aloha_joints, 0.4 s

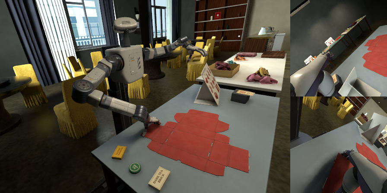R joints 56 72 -89 104 114 -46 -79, 393 -281 -1, 0 2 -100, 1 100 2, 96, tips 15 -33 109, 21 124 113, 4 126 112, -13 123 111, -28 114 95. L joints 74 80 -55 121 81 -54 20, 527 289 357, 31 -14 -94, -85 39 -34, 96, tips 15 37 106, 21 -130 107, 3 -130 108, -13 -131 104, -31 -125 83. Torso joints 693. Base. Camera 829 -958 597, -51 76 -40, 85 52 -8
[1.294, 1.398, -0.960, 2.114, 1.406, -0.936, 0.345, 1.00, 0.015, 0.037, 0.106, 0.021, -0.130, 0.107, 0.003, -0.130, 0.108, -0.013, -0.131, 0.104, -0.031, -0.125, 0.083, 0.979, 1.264, -1.560, 1.824, 1.986, -0.796, -1.378, 1.00, 0.015, -0.033, 0.109, 0.021, 0.124, 0.113, 0.004, 0.126, 0.112, -0.013, 0.123, 0.111, -0.028, 0.114, 0.095, 0.693, 0.000, 0.000, 0.000]

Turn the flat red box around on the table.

[1.295, 1.395, -0.960, 2.111, 1.407, -0.937, 0.343, 1.00, 0.015, 0.036, 0.106, 0.021, -0.130, 0.107, 0.004, -0.130, 0.108, -0.013, -0.131, 0.105, -0.030, -0.125, 0.084, 0.970, 1.267, -1.599, 1.937, 1.817, -0.660, -1.113, 1.00, 0.016, -0.027, 0.113, 0.021, 0.118, 0.116, 0.004, 0.123, 0.114, -0.013, 0.122, 0.111, -0.028, 0.114, 0.095, 0.692, 0.000, 0.000, 0.000]
